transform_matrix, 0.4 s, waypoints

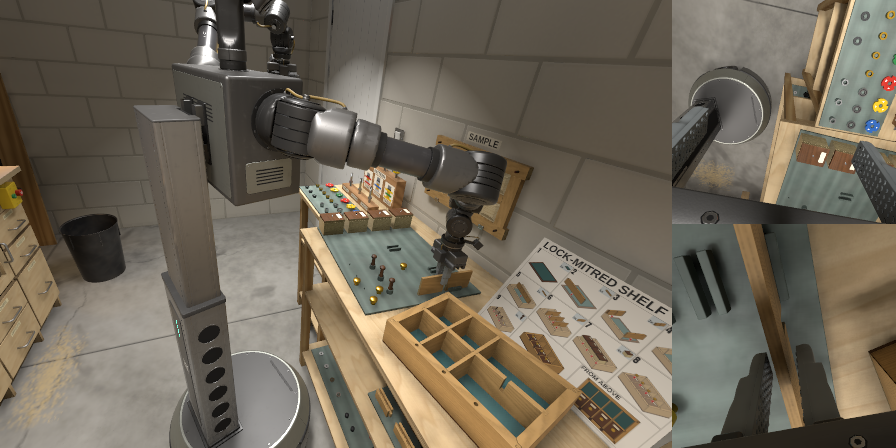R 529 -420 924, 0 0 -100, -36 -93 0, 20. L 423 403 1372, 0 0 -100, 94 -33 0, 110. Base. Camera -287 -786 1519, 59 66 -47, 77 -64 8
right matrix: 0.934 -0.358 0.000 0.529 -0.358 -0.934 -0.001 -0.420 0.000 0.001 -1.000 0.924; gripper: 0.020
left matrix: 0.331 0.944 -0.003 0.423 0.944 -0.331 -0.001 0.403 -0.002 -0.003 -1.000 1.372; gripper: 0.110
base: 0.000 0.000 0.000

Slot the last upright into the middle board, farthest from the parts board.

right matrix: 0.934 -0.358 0.000 0.529 -0.358 -0.934 -0.001 -0.420 0.001 0.001 -1.000 0.925; gripper: 0.000
left matrix: 0.331 0.943 -0.003 0.422 0.943 -0.331 0.000 0.403 -0.001 -0.003 -1.000 1.372
